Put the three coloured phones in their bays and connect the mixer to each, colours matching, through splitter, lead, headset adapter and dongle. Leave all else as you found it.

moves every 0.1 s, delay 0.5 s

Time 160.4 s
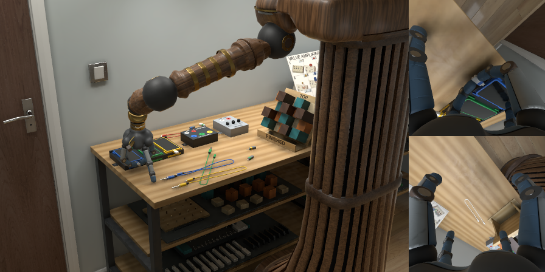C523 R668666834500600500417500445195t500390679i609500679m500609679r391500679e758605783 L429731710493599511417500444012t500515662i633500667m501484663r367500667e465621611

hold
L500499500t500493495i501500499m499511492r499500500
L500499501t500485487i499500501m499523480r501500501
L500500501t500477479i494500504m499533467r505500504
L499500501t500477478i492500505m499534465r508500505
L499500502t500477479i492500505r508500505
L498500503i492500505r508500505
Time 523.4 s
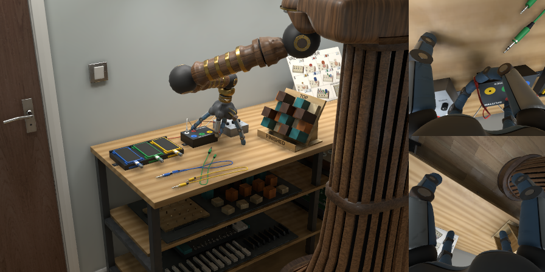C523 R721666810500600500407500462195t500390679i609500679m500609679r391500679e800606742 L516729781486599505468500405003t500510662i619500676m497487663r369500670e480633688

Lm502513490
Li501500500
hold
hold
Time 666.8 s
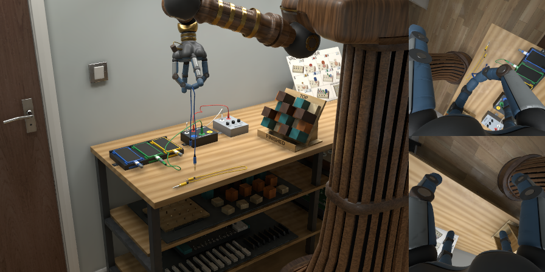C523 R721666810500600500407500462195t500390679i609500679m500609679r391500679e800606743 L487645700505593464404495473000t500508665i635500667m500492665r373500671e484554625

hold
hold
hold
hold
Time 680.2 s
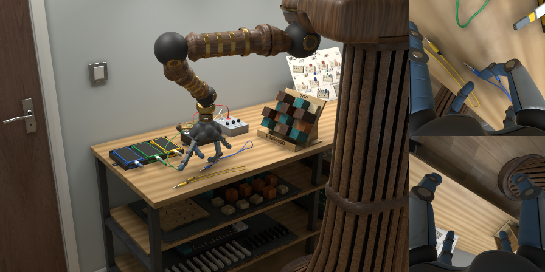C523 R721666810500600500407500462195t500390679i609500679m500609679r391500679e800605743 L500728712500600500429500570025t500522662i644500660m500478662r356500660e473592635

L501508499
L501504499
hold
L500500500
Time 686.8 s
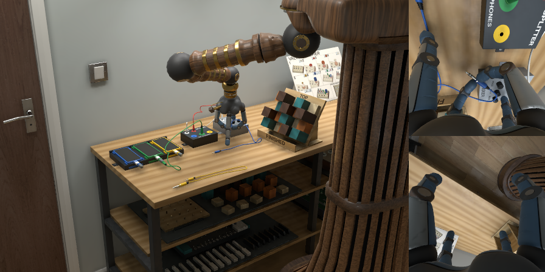C523 R721666810500600500407500462195t500390679i609500679m500609679r391500679e800606742 L530725790503599515401500517006t500513662i624500674m500487662r384500677e478623693

hold
hold
Lt500496497m500506496
Lt500497498m500505497
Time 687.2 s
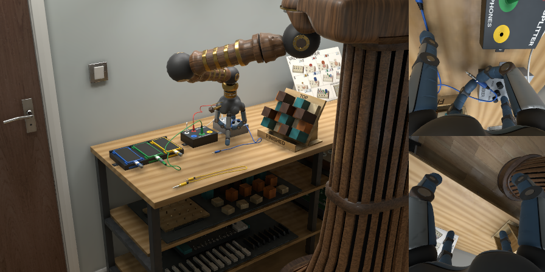C523 R721666810500600500407500462195t500390679i609500679m500609679r391500679e800606742 L530725790503599515401500517006t500512661i624500674m500487663r384500677e478623693

Li506500496m500504497r498500499
Lt500498498i508500495r496500498
Li509500494m500503497r494500497
Li509500494r493500496
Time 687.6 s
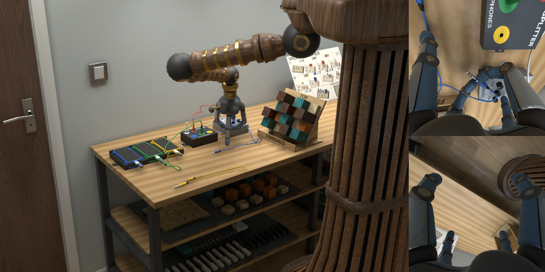C523 R721666810500600500407500462195t500390679i609500679m500609679r391500679e800606742 L530725790503599515401500517006t500512662i624500674m500487663r384500677e478623693

Lt500498499i506500495m500503498r493500496
Li506500496r494500497
Li505500496r495500497
L499501499i506500495r495500497
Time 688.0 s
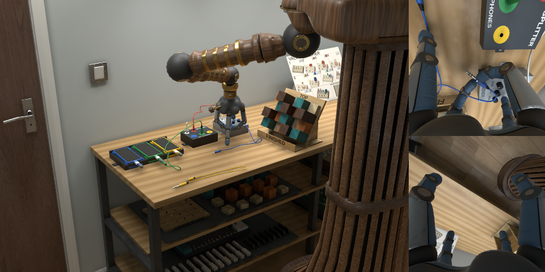C523 R721666810500600500407500462195t500390679i609500679m500609679r391500679e800606742 L530725790503599515401500517007t500513662i627500673m500486663r382500676e478623693

L499503499t500499499i506500496m499503498r495500497
L500504499i506500495r495500497
L500503499i507500495r496500498
L500503499r497500498
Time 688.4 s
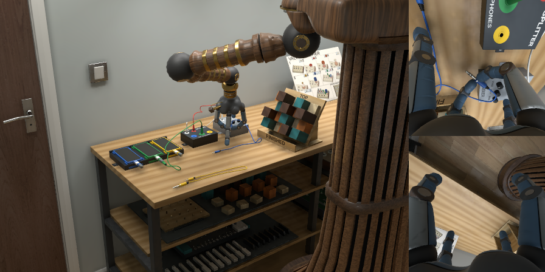C523 R721666810500600500407500462195t500390679i609500679m500609679r391500679e800606742 L530725790503599515401500517007t500513662i631500669m500486663r374500672e478623693

L500503499i506500495m500502499r497500498
L500504500
L500504501
L500503501r499500499
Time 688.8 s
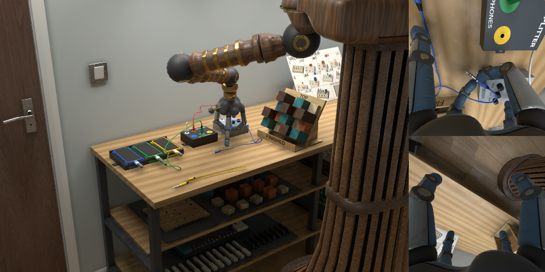C523 R721666810500600500407500462195t500390679i609500679m500609679r391500679e800606742 L529726790503599515401500517007t500513662i634500668m500486663r369500668e478623693

L500502501r499500499
L501502501
L501502502
hold
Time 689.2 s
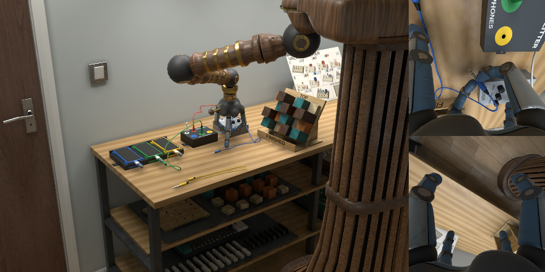C523 R721666810500600500407500462195t500390679i609500679m500609679r391500679e800606742 L529728790503599515401500517007t500513662i636500666m500486663r365500666e478624693

hold
hold
hold
hold
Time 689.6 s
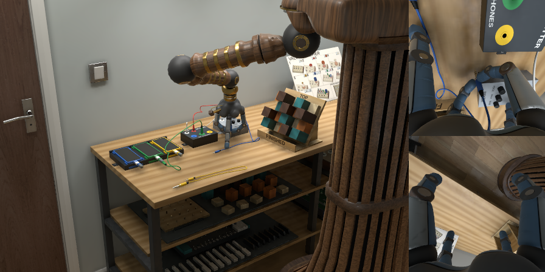C523 R721666810500600500407500462195t500390679i609500679m500609679r391500679e800606742 L530729791503599515401500517008t500513662i635500666m500486663r364500665e479625694

hold
hold
Lt500499500i505500496m498503498r499500500
hold
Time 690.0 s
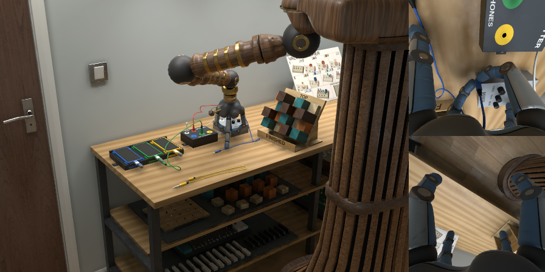C523 R721666810500600500407500462195t500390679i609500679m500609679r391500679e800606742 L530729791503599515401500517008t500513662i635500666m501486663r364500665e479625694

hold
hold
hold
hold
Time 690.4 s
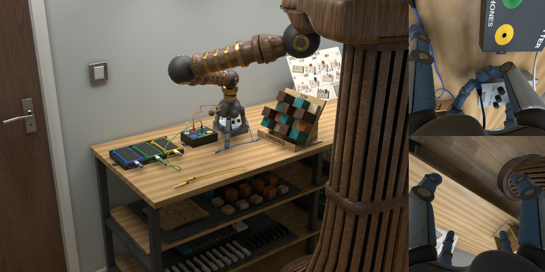C523 R721666810500600500407500462195t500390679i609500679m500609679r391500679e800606742 L530729791503599515401500517008t500513662i635500666m501486663r364500665e479625694

hold
hold
hold
hold
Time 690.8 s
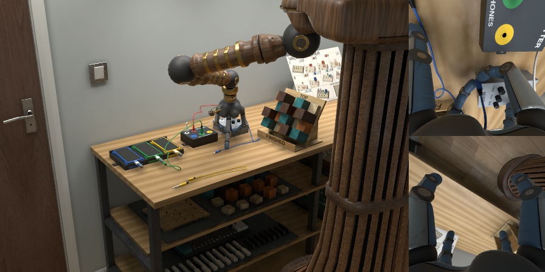C523 R721666810500600500407500462195t500390679i609500679m500609679r391500679e800606742 L530729791503599515401500517008t500514663i638500665m500486663r363500665e479625694

hold
hold
Lt500494496m498509494
L500499499t500488491i501500499m498517486r502500501
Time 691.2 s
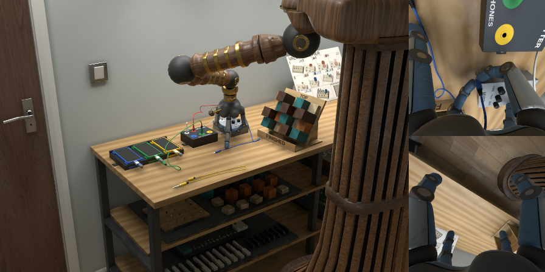C523 R721666810500600500407500462195t500390679i609500679m500609679r391500679e800606742 L530729791503599515401500517008t500514663i638500665m500486663r363500665e479625694

L500497499t500483485i498500501m498525477r504500503
L500493498t500483485i496500503m499526476r508500505
L500489497t500483486i496500503r508500505
L499484497t500485488i498500501m499523480r508500505
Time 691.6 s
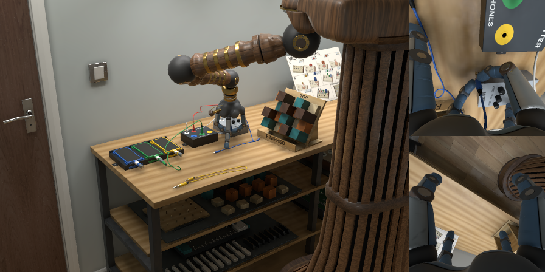C523 R721666810500600500407500462195t500390679i609500679m500609679r391500679e800606742 L530729791503599515401500517008t500514663i638500665m500486663r363500665e479625694

L498478496t500488491i497500502m499519485r508500505
L495473494t500492494i496500502m499514490r509500505
L492469491t500493495i500499500m499512492e493480492
L486465487t500491494i502500498m499513491e491475486
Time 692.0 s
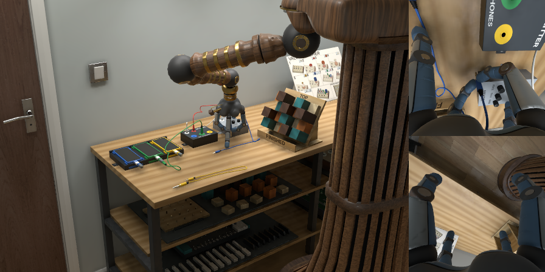C523 R721666811500600500407500462195t500390679i609500679m500609679r391500679e800606742 L530728791503599515401500517004t500512661i632500669m500488661r369500669e479625694

L481463483t500489492i505500497m499516487r503500501e490473479
L477464481500500500500t500488490m499519484
L473467482500500501500t500486488m499521482r503500501
L467475483501500504500t500484487i503500498m499524479
